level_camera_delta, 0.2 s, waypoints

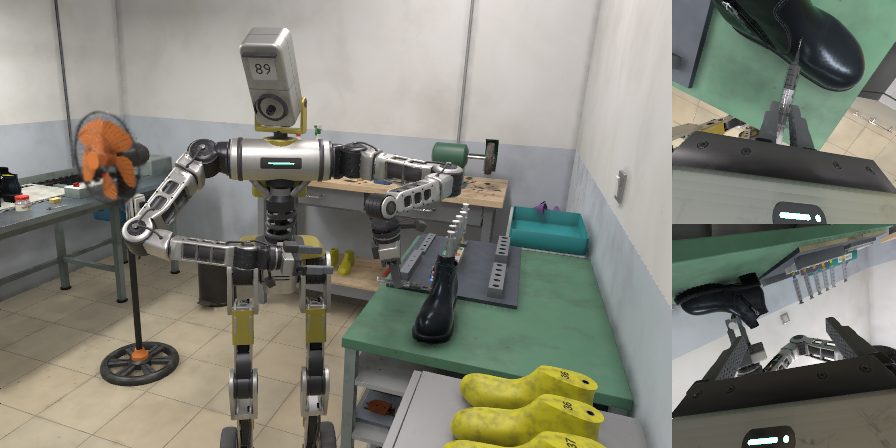R -18 490 1315, 95 11 28, -27 -10 96, 110. L 176 505 1222, 27 96 11, -10 14 -98, 16. Base. Camera 624, 1 28 96, 100 -4 0

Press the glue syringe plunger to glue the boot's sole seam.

R480487494500500499500 L531496472497482498494 B500500500
